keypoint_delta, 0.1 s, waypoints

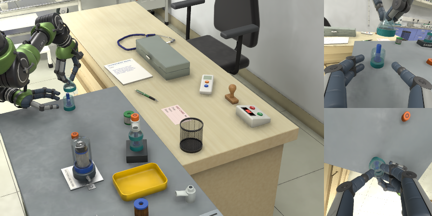R -360 840 1548, -5 100 -7, -60 -9 -80, 11, tips 0 -15 144, 12 13 146, -12 13 146. L -424 939 1551, 97 21 14, 14 0 -99, 61, tips 0 40 145, 12 -38 147, -12 -38 147. Camera 976, -1 53 85, 100 1 0

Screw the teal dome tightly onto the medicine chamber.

R488509513491498492506500507t500521490i500482492m500482492 L502503500500501494500501503t500501500i500500500m500500500
